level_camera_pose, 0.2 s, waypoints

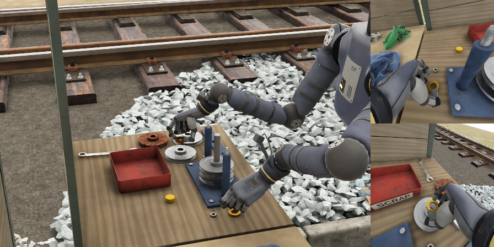R -25 870 1713, -22 90 -38, -86 0 51, 17, tips 17 24 107, 18 67 108, 6 44 64, -10 41 57, -22 41 51. L 138 895 1355, -25 90 36, 82 0 57, 29, tips 16 -17 107, 16 -77 108, 6 -44 74, -10 -40 66, -22 -39 60. Base. Camera 929, 0 42 91, 100 1 0
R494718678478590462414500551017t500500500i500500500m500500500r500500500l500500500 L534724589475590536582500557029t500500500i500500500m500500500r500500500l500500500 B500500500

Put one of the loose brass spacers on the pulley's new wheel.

R493713675478590462414500551002t501514494i502485492r499500500l501500500 Lt499500500
